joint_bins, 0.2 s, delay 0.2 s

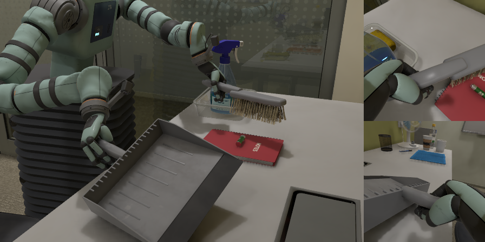R joints -8 48 25 116 38 -100 149, 391 -614 66, 59 -17 -79, -28 -96 0, 0, tips 12 39 101, 17 37 104, 4 38 103. L joints 85 -7 -50 55 62 -102 173, 563 -214 97, 18 -65 -74, -50 -71 50, 0, tips 12 -41 101, 18 -43 105, 3 -38 101. Torso joints 168. Camera 668 -1238 418, -19 91 -36, 98 21 0

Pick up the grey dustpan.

116 137 121 133 112 150 120 0 128 128 128 128 128 128 128 128 128 128 128 128 128 128 128 128 0 128 128 128 128 128 128 128 128 128 128
